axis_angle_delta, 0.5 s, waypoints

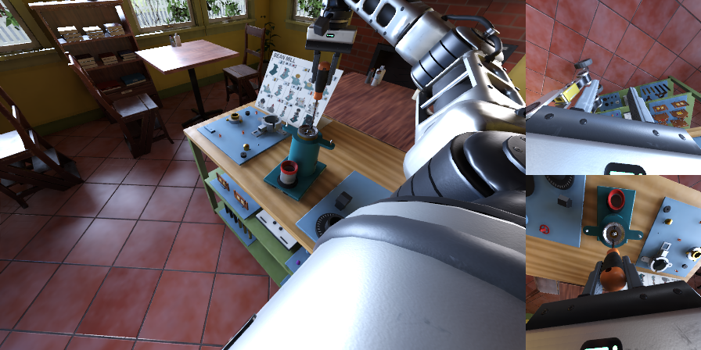R 412 -560 1131, 1 -1 -100, 88 47 0, 33. L 359 240 1004, -1 0 -100, 87 -50 -1, 52. Base. Head -42 47. Camera 99 -53 1341, 51 -46 -73, -67 -74 0

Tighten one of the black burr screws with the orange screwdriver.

right position: 0.1 -0.1 -0.3; rotation: 0.01 0.00 -1.00 67.4; gripper: 2.1
left position: 0.0 0.0 0.0
base: 0.0 0.0 0.0
